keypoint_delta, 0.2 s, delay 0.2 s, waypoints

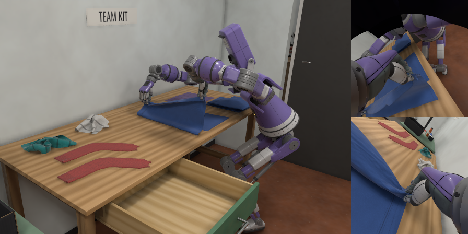R -167 603 1873, 0 100 0, -58 0 -81, 2, tips 16 31 124, 21 47 125, 5 48 125, -13 47 122. L 160 480 1611, 0 100 0, -56 0 -83, 0, tips 15 -43 124, 20 -56 126, 4 -54 124, -13 -50 122. Base. Camera 1491, 1 35 94, 100 -3 0

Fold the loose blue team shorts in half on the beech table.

R500501500497499497502499504t503534485i496480489m500490494r500500500 L500500499t504468483i499522490m501508497r500500500 B488486502
